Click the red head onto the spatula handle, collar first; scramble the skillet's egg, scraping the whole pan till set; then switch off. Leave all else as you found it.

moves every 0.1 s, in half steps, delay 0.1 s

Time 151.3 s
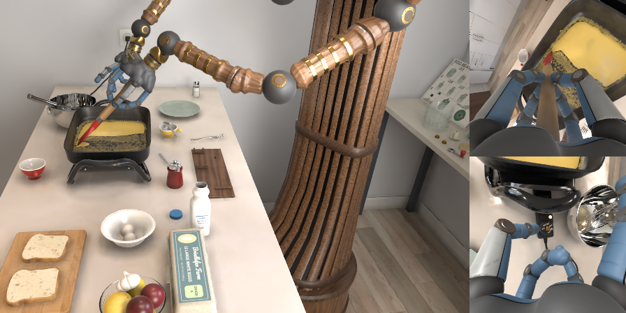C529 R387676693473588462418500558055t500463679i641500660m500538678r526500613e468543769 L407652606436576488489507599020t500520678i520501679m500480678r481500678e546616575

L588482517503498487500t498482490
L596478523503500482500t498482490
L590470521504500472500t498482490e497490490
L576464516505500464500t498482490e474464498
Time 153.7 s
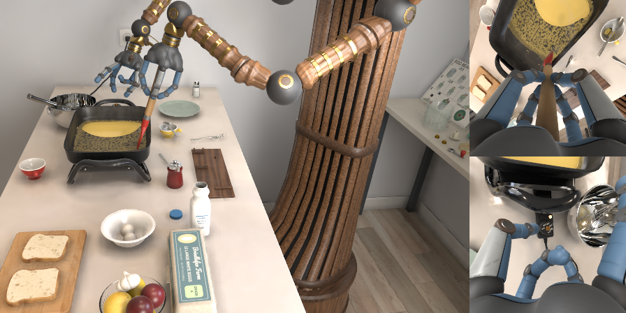C529 R387676693473588462418500558055t500463679i641500660m500538678r526500613e468544769 L440639602471595494490504599020t500520678i521501679m500480678r481500678e549612565

L501500498500500503500t498482489
L492514497498500516500t498482489
L481530495495500529500t498482489e529536489
L462538494493500535500t498482489
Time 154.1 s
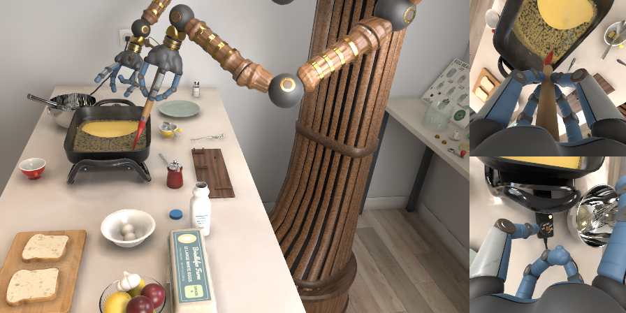C529 R387676693473588462418500558055t500463679i641500660m500538678r526500613e468544769 L438642601464593493490504599020t500520678i521501679m500480678r481500678e550615565

L443540489492500537500t498482490r529500481
L423536486494502531500t498482489
L411526482496502525500t498482489r530500480
L411520482497500518500t498482489e471476521
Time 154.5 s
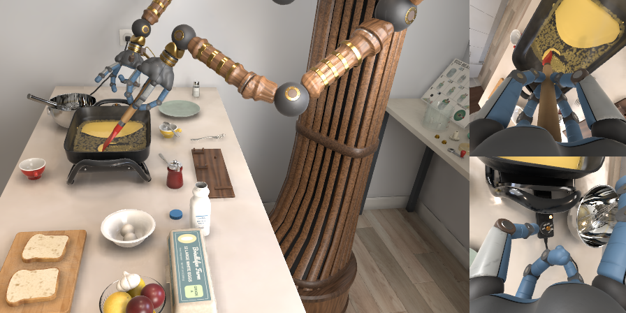C529 R388676693473588462418500558055t500463679i641500660m500538678r526500613e468544769 L423649599443581489489506599020t500520678i520501679m500480678r481500678e555621565

L422514480497500513500t498482489e467468520
L448506470500500510500t498482489e479478511
L477502457500500507500t498482489e492488497
L510496455500500503500t498483490m500527483
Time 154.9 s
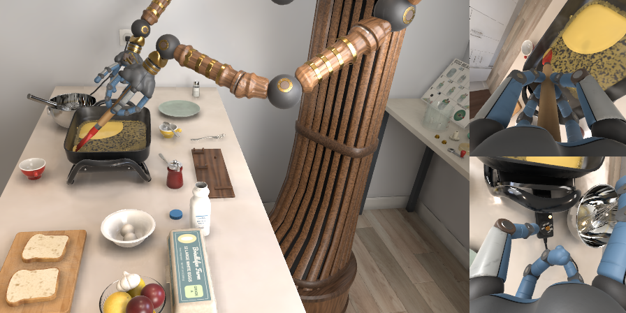C529 R387677693473588462418500558055t500463679i641500660m500538678r526500613e468544769 L407653593436576487488507599020t500520678i520501679m500480678r481500678e550617568

L536492460501500498500t498483490r529501481
L559490482502500494500t498483490
L578486507500500490500t498483490
L591480519501500486500t498483490e522514481
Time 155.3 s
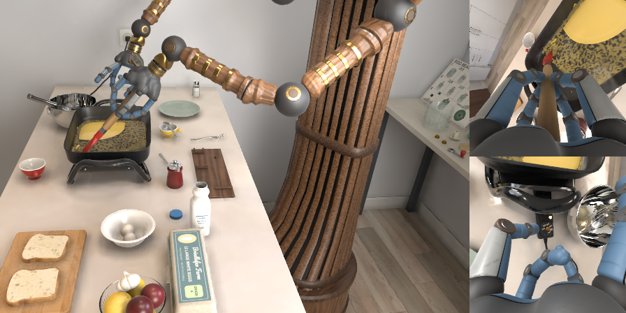C529 R387676693473588462418500558055t500463679i641500660m500538678r526500613e468543769 L416651587438578488489506599020t500520678i520501679m500480678r481500678e555620562

L595476520503500480500t498483490e513504483
L585468517505500471500t498483490e490482490
L572464515508500463500t497483490e468460498
L550462511508500460500t497483490r529500481
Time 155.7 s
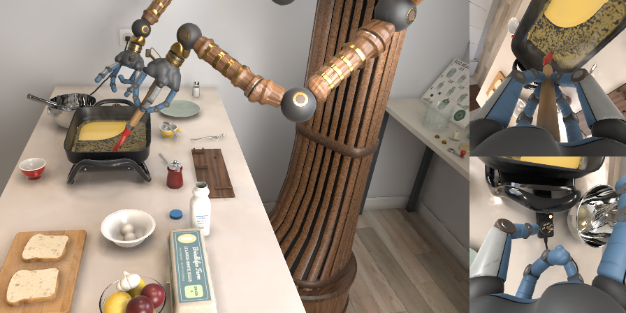C529 R388676693473588462418500558055t500463679i641500660m500538678r526500613e468544769 L435646591451587491490505599020t500520678i520501679m500480678r481500678e560623558

L533466503506500462500t497483490
L521476486506500469500t497483490
L513484467503498482500t497483490r530500480
L510490457500500500500t497483490
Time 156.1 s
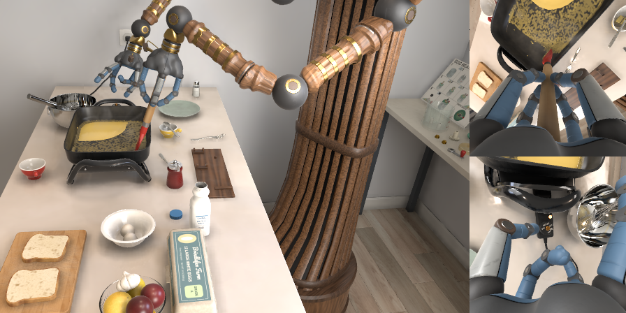C529 R387676693473588462418500558055t500463679i641500660m500538678r526500613e468544769 L442641589473596495491503600020t500520678i520501679m500480678r481500678e553613559

L509498456496500515500t497483490
L498512470495498524500t497483490r529501481
L481524488494500528500t497483490e533538493
L464534495493500532500t497483490e530536500
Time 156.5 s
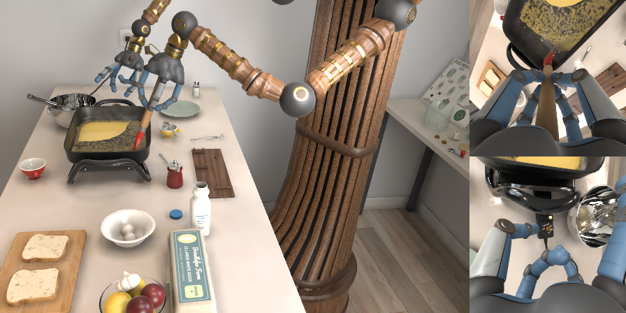C529 R388676693473588462418500558055t500463679i641500660m500538678r526500613e468543769 L441642581462592492490504599020t500520678i521501679m500480678r481500678e558617554

L449536494493500532500t497483490e524534508
L435532490495500526500t497483490e502514514
L424524484496500522500t497483490e482496517
L422516483498500516500t497483490e473484519
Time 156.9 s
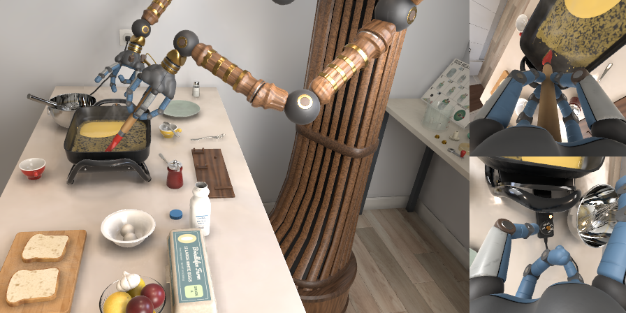C529 R388676693473588462418500558055t500463679i641500660m500538678r526500613e468544769 L427649579444582488488506599020t500520678i520501679m500480678r481500678e563623555

L433512486499500512500t497483490e469478521
L452506491498500509500t497483490e475480516
L474502495t497483490
L498500499t497483490i472499483r528500482
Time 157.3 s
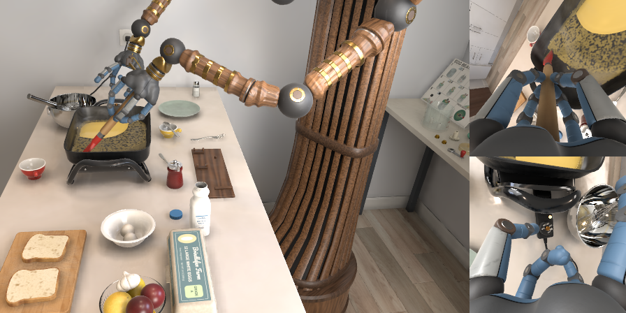C529 R387676693473588462418500558055t500463679i641500660m500538678r526500613e468544769 L414651577437577487488506599020t500520678i520501679m500481678r481500678e557620559

L519502502t497483490
L542496507501500496500t497483490
L564488512502500491500t497483490r529500481
L582480515503500487500t497483490e521510483
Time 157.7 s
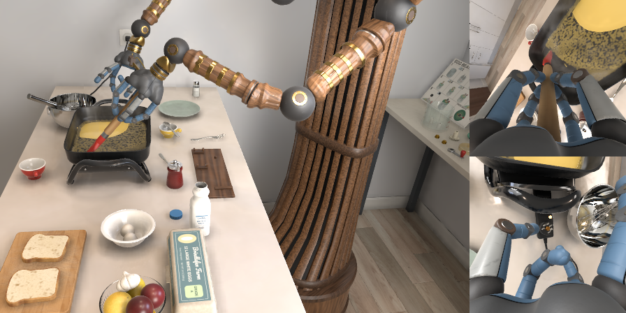C529 R387677693473588462418500558055t500463679i641500660m500538678r526500613e468544769 L420651578439578488488506599020t500520678i520501679m500481678r481500678e559622558

L587476519503500482500t497483490
L579470515505500474500t497483490
L563468513506500466500t497483490
L545468510507500465500t497483490
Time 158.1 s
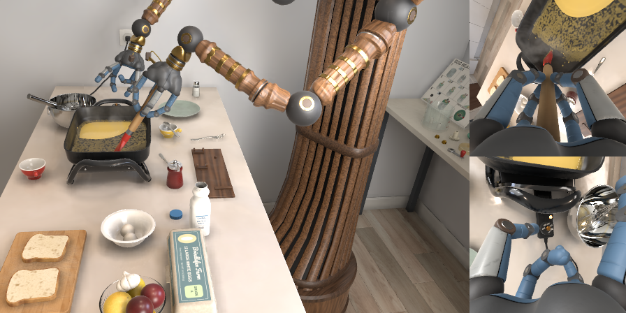C529 R388676693473588462418500558055t500463679i641500660m500538678r526500613e468544769 L437646581451587490489505599020t500520678i520501679m500481678r481500678e564624554

L530472510506500466500t497483490
L516476522506500469500t497483490
L505478539505500476500t497483490e445446526
L500482546t497483490i472500483
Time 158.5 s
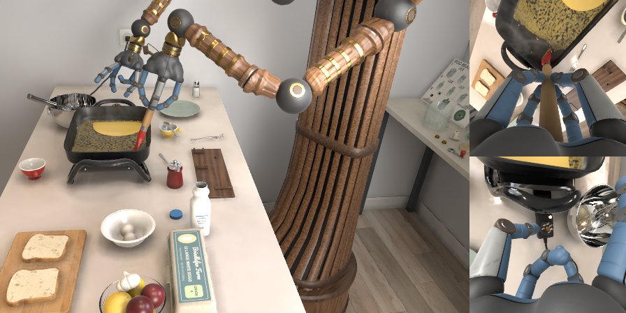C529 R387676693473588462418500558055t500463679i641500660m500538678r526500613e468544769 L442641585472596494490503599020t500520678i520500679m500481678r481500678e555615556

L500486543499500502500t497483490
L502492527498500506500t497485492i475500485m500524485r526500483
L504494508t498488494i480500489m500519489r522500487
L504496498502500501500t498486493i477500487m500522487r525500485
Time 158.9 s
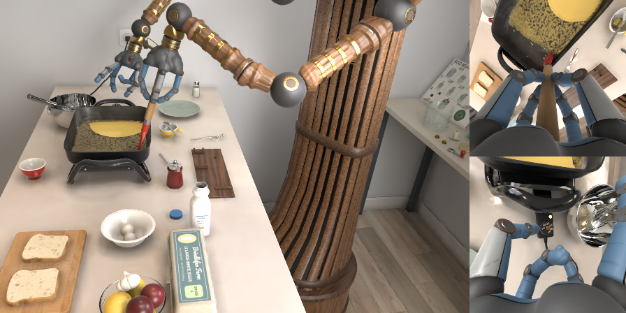C529 R387676693473588462418500558055t500463679i641500660m500538678r526500613e468544769 L442639592472596493490504599020t500521678i521501679m500481678r481500678e551612559

Lt498484491i474499484m500524485r527500482
Lt498482489i471499482m500527483r530500480
L504498501t498482489
Lt498482490
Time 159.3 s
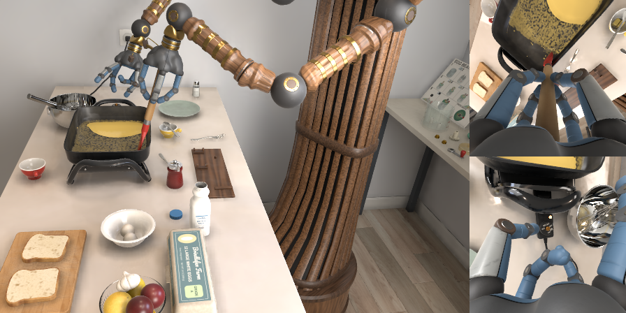C529 R387676693473588462418500558055t500463679i641500660m500538678r526500613e468544769 L442639592472596494490503599020t500520678i521501679m501481678r481500678e551612559

L504498501t498483490r529500481
L504498501t498483490
Lt498482490
Lt498482490
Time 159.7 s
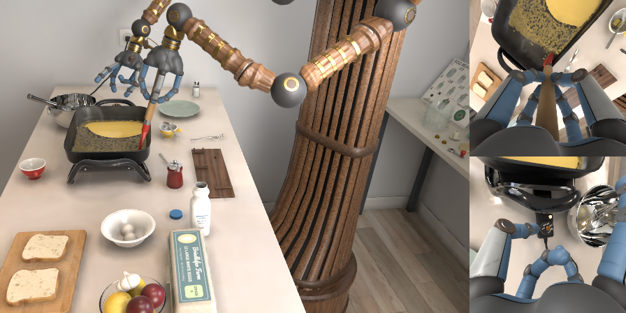C529 R387676693473588462418500558055t500463679i641500660m500538678r526500613e468544769 L442639592472596494490503599020t500520678i521501679m501481678r481500678e551612559

Lt498482490
L498506499497500510500t498482490
L488524496495502526500t498482490
L472536494495502536500t498482490
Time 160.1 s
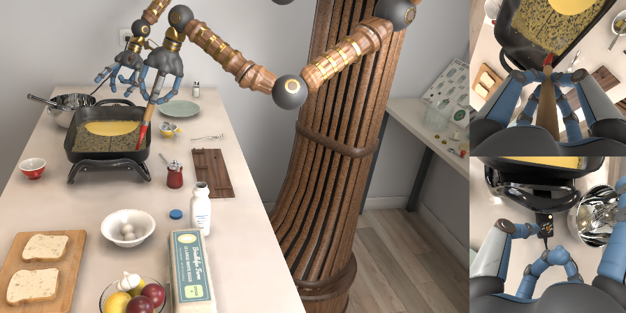C529 R387676693473588462418500558055t500463679i641500660m500538678r526500613e468544769 L441641592466594493490504599020t500520678i521501679m501481678r481500678e552614559

L455540490495502539500t498482490
L433540486493500535500t498482490e517526508
L415534483494500528500t498482490e490500513
L408522482497500520500t498482490e473482519
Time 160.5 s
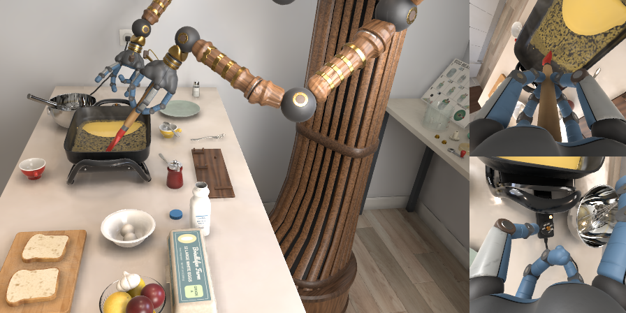C529 R388676693473588462418500558055t500463679i641500660m500538678r526500613e468544769 L427649589443582489490506599020t500520678i521501679m500481678r481500678e560623559

L414514484498500516500t498482490e463474525
L430508496499500512500t498482490
L451504518500500507500t498482490
L479498537t498482490
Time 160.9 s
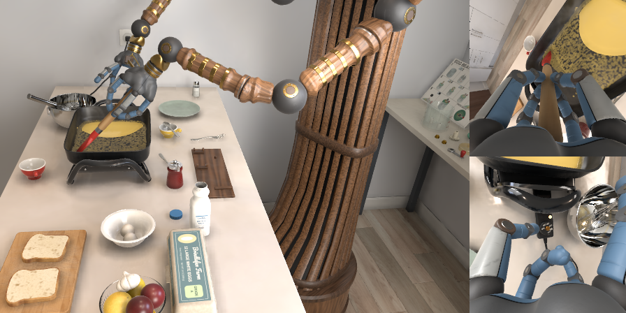C529 R387676693473588462418500558055t500463679i641500660m500538678r526500613e468544769 L409652588436576488489506599020t500521678i521501679m500481678r481500678e554619564

L506496548t498482489
L533492543500502497500t498484491i475500485m500523486r526500484
L561486529500502493500t498488493i480500488m500518489r521500487e513512490
L584482519504500488500t498487492i478500487m500520488r523500486e521514479
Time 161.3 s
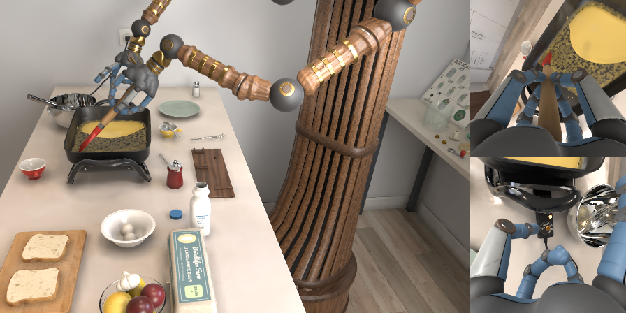C529 R387676693473588462418500558055t500463679i641500660m500538678r526500613e468544769 L412652597436576488490507599020t500521678i521501679m500481678r481500678e552619568

L597478514503500482500t498485491i475500485m500523486r526500484e522514481
L595472515504500475500t498483490i472500483m500525484r528499482e506498489
L580464514506500466500t498482489i471499482m500526483r529499480e481472495
L559462512506500462500t498482489e461452505
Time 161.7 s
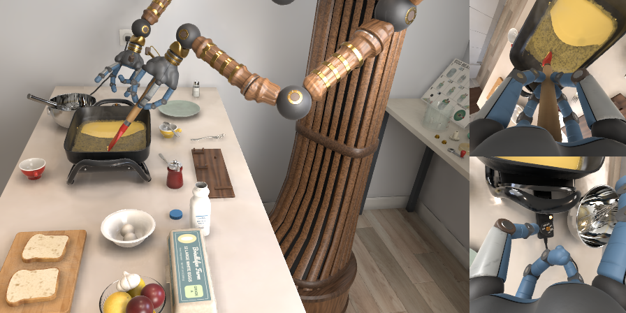C529 R388676693473588462418500558055t500463679i641500660m500538678r526500613e468544769 L432647600448585491490505599020t500521678i521501679m500481678r481500678e557623563

L541464509508500460500t498482489r529500481e449442514
L522470514506500462500t498482490i471500482r528500482e443436525
L501476528506500469500t498482490e440436539
L494484541t498482489r529500481e455456539
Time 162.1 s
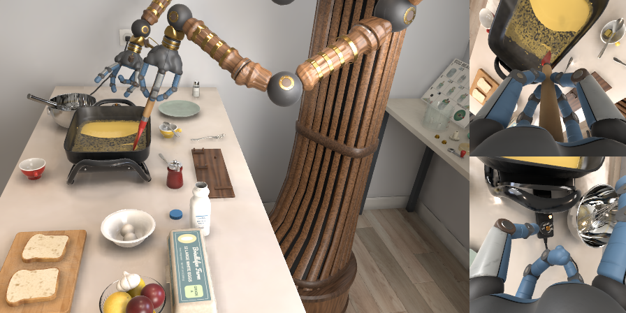C529 R387676693473588462418500558055t500463679i641500660m500538678r526500613e468544769 L439641604472596495492503600020t500521678i520501679m500481678r481500678e549613565

L500490546499500504500t498482490m500526484
L499502534497500520500t498482489
L489520511494500531500t498484491i475500485m500523486r526499484
L472534494492500537500t498487493i480500489m500518490r521499488
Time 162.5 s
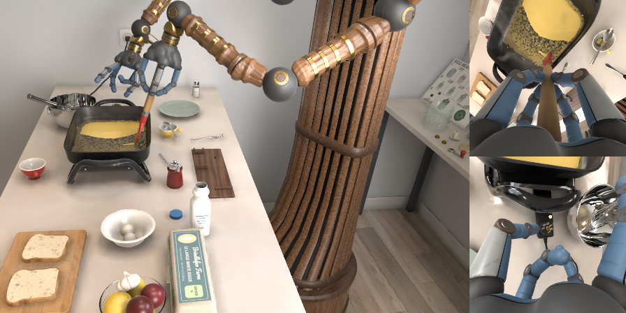C529 R387676693473588462418500558055t500463679i641500660m500538678r526500613e468543769 L437641612466594494491503600020t500521678i521501679m500481678r481501678e546612569

L453540489494500538500t498485492i477500487m500521488r524499485
L433538486494500534500t498484491i474500485m500524486r527500483e515522504
L415532485495500529500t498482489i471500482m500526483r530500480e493500512
L408520482496500522500t498482489e479484521
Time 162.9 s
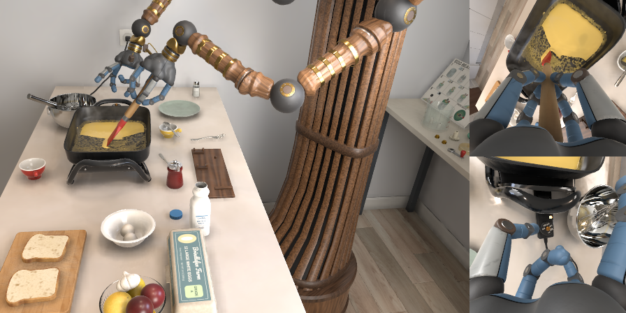C529 R388676693473588462418500558055t500463679i641500660m500538678r526500613e468544769 L424649609444582490490506599020t500521678i521501679m500481678r481500678e552620569

L415514483496500515500t498482489e469472527
L431508495499500512500t498482490m500526484r529500481
L451504518t498482490
L478500536499502504500t498482490
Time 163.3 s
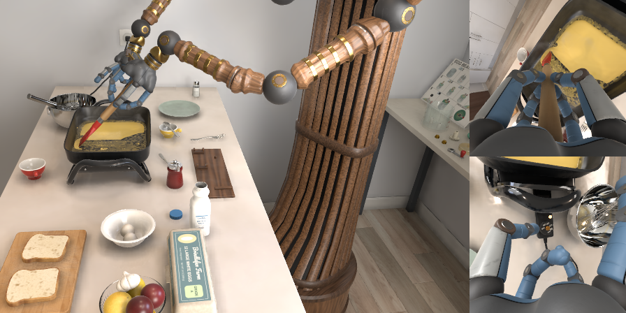C529 R387676693473588462418500558055t500463679i641500660m500538678r526500613e468544769 L405653608436576488489506599020t500521678i520501679m500481678r481500678e547616574

L506494545t498482489
L535490540501500498500t498481489
L564486529503500492500t498484491i475500485m500523487r526499484e512512491
L584482519503500487500t498486492i478500487m500519489r523499486e517514481
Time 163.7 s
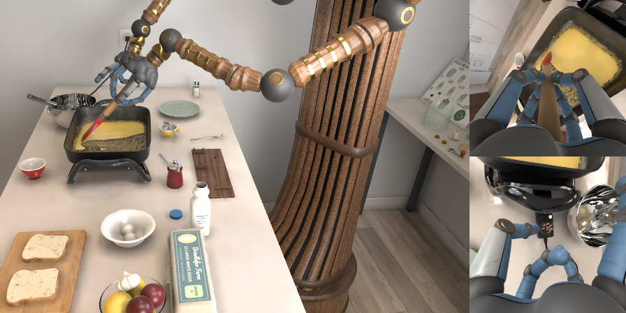C529 R387676693473588462418500558055t500463679i641500660m500538678r526500613e468543769 L408652617436576488489506599020t500521678i521501679m500481678r481500678e545616578

L596478513502500484500t498484491i475500486m500522487r526500484e516514482
L593472516505500476500t498483490i473500484m500525485r528500482e503500490
L580464514506500466500t498482489i471500482m500526483r530500480e482474501
L560462511506500462500t498482489e465456513
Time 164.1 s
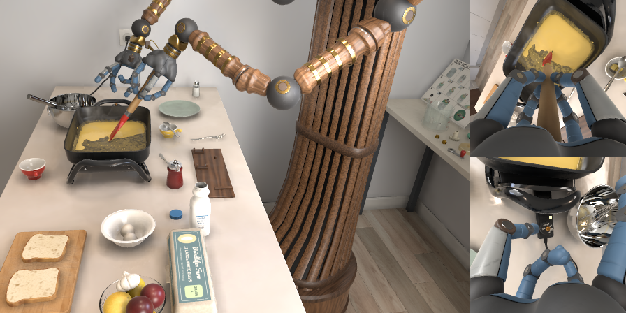C529 R388676693473588462418500558055t500463679i641500660m500538678r526500613e468544769 L428647620448585491490505599020t500521678i521501679m501481678r481500678e550620573

L541464509508500460500t498482490m499526484e456444521
L522470514506500462500t498482489r529500481e450436532
L501478528506500469500t498482489e448434548
L494484541t498482489m500526484e461454548
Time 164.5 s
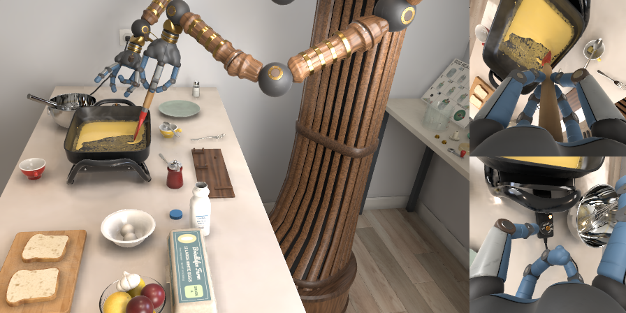C529 R387676693473588462418500558055t500463679i641500660m500538678r526500613e468544769 L435641623472596495492502600020t500521678i520501679m500481678r481500678e542610576

L500490546499498504500t498482489e485490529
L506494535497500513500t498484491i475500485m500523487r526500484
L506494515t498488493i480500488m500518490r521500487
Lt498488494i479500489r522500487
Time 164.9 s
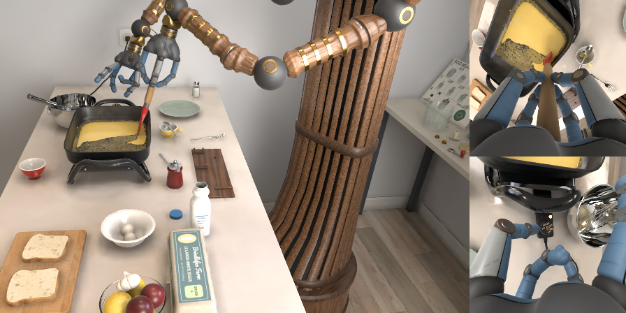C529 R387676693473588462418500558055t500463679i641500660m500538678r526500613e468543769 L435640632471595495491503600020t500521678i521501679m500481678r481500678e539607582

Lt498486493i478500488m500520489r523500486
Lt498484491i475500485m499522487r526500484
L503496502t498482490i472499483m499525485r528500482
Lt498481489i471499482m499526484r529500481
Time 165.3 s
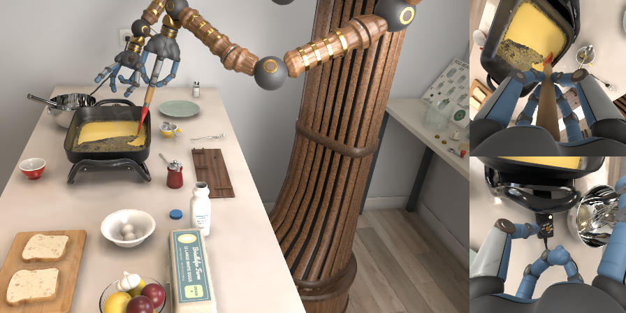C529 R387676693473588462418500558055t500463679i641500660m500538678r526500613e468544769 L434640631471596495491502600021t500521678i521501679m501481678r481500678e539607582

L506494502t498482489
Lt498482490
Lt498482490
Lt498482490
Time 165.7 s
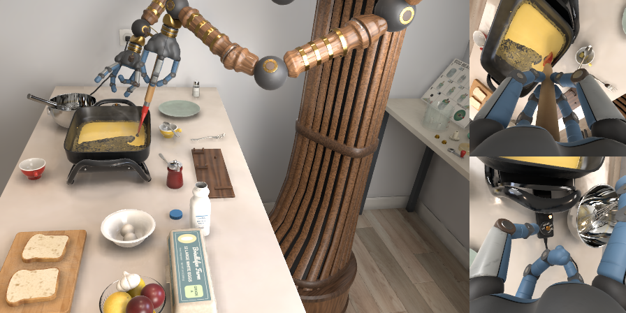C529 R388676693473588462418500558055t500463679i641500660m500538678r526500613e468543769 L435639632471595495491502600020t500520678i521501679m501481678r481500678e539607582

Lt498482490
Lt498482489
Lt498482489
L503498500499500502500t498482489
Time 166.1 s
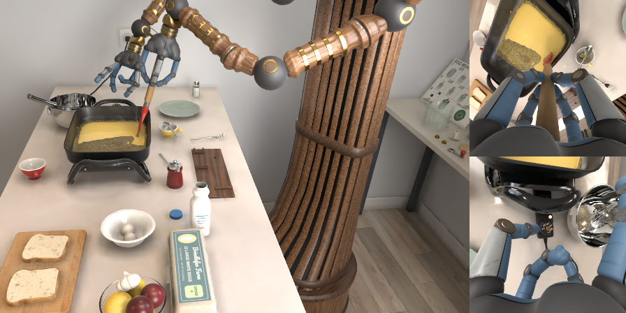C529 R387676693473588462418500558055t500463679i641500660m500538678r526500613e468544769 L435639632471596495491502600020t500520678i521501679m501481678r481500678e539607582

L496510499497500513500t498482490
L484526495495502526500t498482490
L469536491494502534500t498482490
L451540488494500538500t498482490
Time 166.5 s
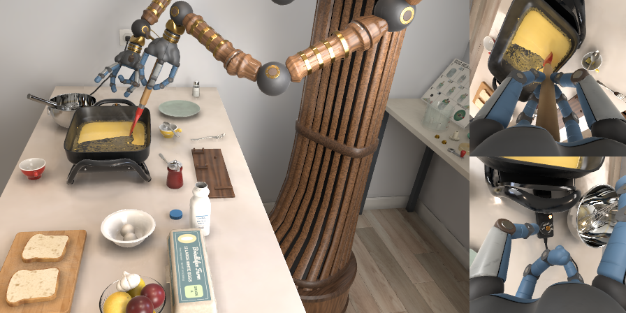C529 R387676693473588462418500558055t500463679i641500660m500538678r526500613e468543769 L431643631459591493492504600020t500520678i521501679m501480678r481500678e542611581

L431538485494500534500t498482489e509516505
L413530481495500526500t498482489e488490516
L409520481495500519500t498482489i471500482e476476527
L417516484497500513500t498482489e472470534
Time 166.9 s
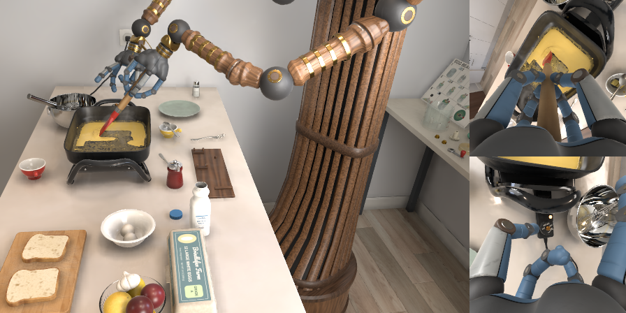C529 R388676693473588462418500558055t500463679i641500660m500538678r526500613e468544769 L413650628440580489490506599020t500520678i521501679m500480678r481500678e544615581

L434506500500500510500t498482489e472468539
L457502523500502507500t498482489e473470545
L484498541t498482489
L511494549502500501500t498482489
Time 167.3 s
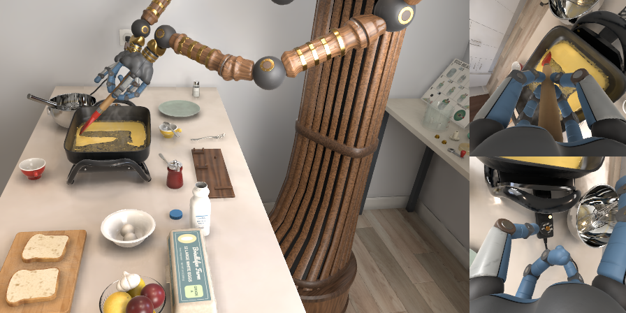C529 R387676693473588462418500558055t500463679i641500660m500538678r526500613e468543769 L399652630436576488491507599020t500520678i521501679m500481678r481500678e538609589

L542490540502500497500t498485492i476500486m500521488r524500486
L567486524502500491500t498488493i479500488m500518490r521500488
L587482514503500487500t498486492i477500486m500520488r524500485e514518478
L598476517503500482500t498484491i474500484m500523486r527500483e513512477
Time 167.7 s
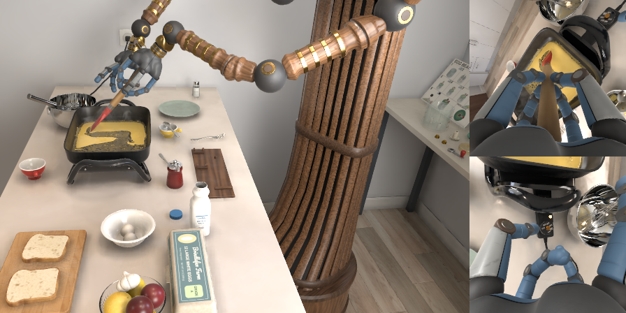C529 R387676693473588462418500558055t500463679i641500660m500538678r526500613e468543769 L410651637439578489491506599021t500521678i521501679m500480678r481500678e540612590

L592470515505500474500t498482489i471500482m500526484r529500481
L577464514507500465500t498482489
L556462513508500460500t498482489
L538464509508500460500t498482490
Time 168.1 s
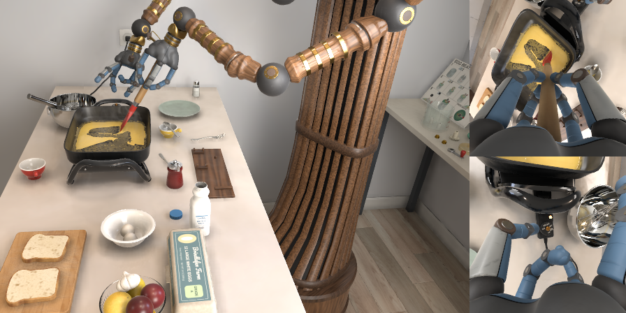C529 R388676693473588462418500558055t500463679i641500660m500538678r526500613e468544769 L429645641456589493492504600020t500520678i521501679m500481678r481500678e541614586

L519472517504500468500t498482490
L501482531504498478500t498482490
L494490544501500496500t498482489
L494494544497500513500t498482489
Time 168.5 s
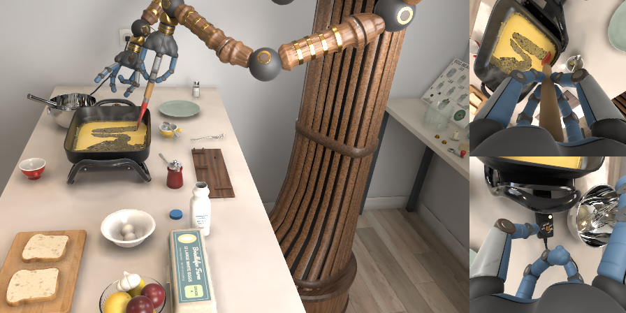C529 R387676693473588462418500558055t500463679i641500660m500538678r526500613e468544769 L431640646474596496492502600020t500521678i521501679m500481678r481500678e535604593

L491506528496500522500t498482489e505512506
L482522507494500528500t498482490e513524490
L469532491496500532500t498482490r529500481
L456538489494500534500t498482490
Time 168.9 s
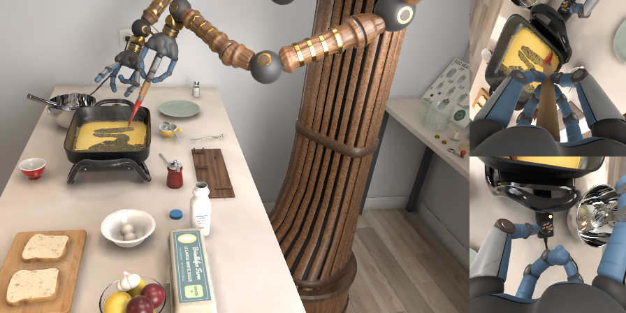C529 R388676693473588462418500558055t500463679i641500660m500538678r526500613e468543768 L427644651458590492492504600020t500520678i521501679m501481678r481500678e536607594

L438532485495500529500t498482489
L425526486496502522500t498482489
L421516485497500518500t498482489
L428512485499500514500t498482489e481470528
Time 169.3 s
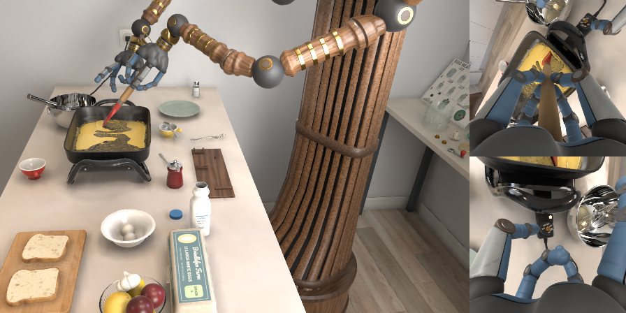C529 R388676693473588462418500558055t500463679i641500660m500538678r526500613e468544769 L411650648441580490491506599020t500520678i521501679m500481678r481500678e538610595

L449508488500502510500t498482490
L469502488500500507500t498482489
L494500495500500503500t498482489r528500482
L514504498t498482489m499526484
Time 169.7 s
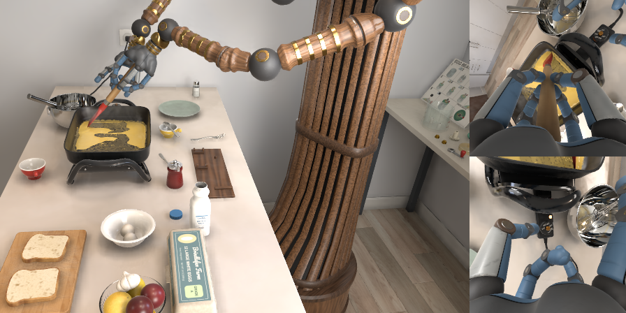C529 R388676693473588462418500558055t500463679i641500660m500538678r526500613e468543768 L401651646437577489490506599020t500520678i521501679m501481678r481500677e535606599

L535498504501500496500t498482489
L557490511502500491500t498482489
L577482514501500488500t498482489r529500481e511514479
L589478515504500485500t498482489
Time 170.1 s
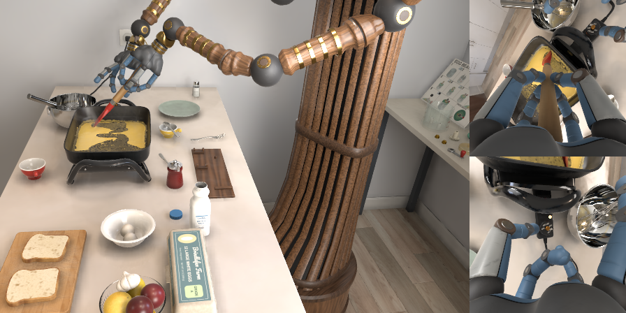C529 R387677693473588462418501558055t500463679i641500660m500538678r526500613e468544769 L409651647440579490491506599020t500520678i520501679m500481678r481500678e537609596

L585472515505500476500t498482489r528500482
L569466512506500469500t498482489
L550468511506500466500t498482489
L535472507504500465500t498482489
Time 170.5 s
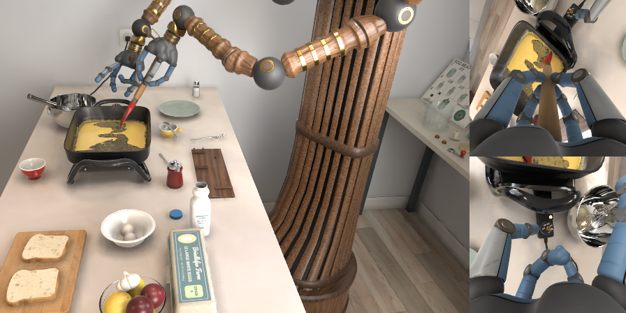C529 R388676693473588462418500558055t500463679i641500660m500538678r526500613e468543769 L426645650454589493492504600020t500520678i520501679m500481678r481500678e539611593

L526474489504500468500t498482489r529500481
L520476470505500474500t498482489
L520482457t498482489e492478484
L518484453500500500500t498482489
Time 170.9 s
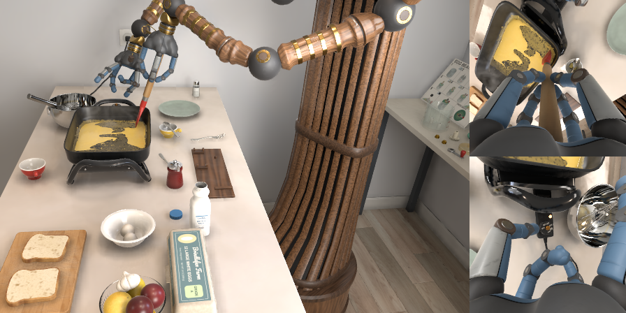C529 R387676693473588461418500558055t500463679i641500660m500538678r526500613e468543769 L431641647473596496493502600020t500520678i520501679m500481678r481500678e535604595

L514490468499500504500t498482489
L507494490t498484491i474500485m500523487r526500484
Lt498482489i471500482m500525484r528500481
L502496504t498482489m500526484r530500480
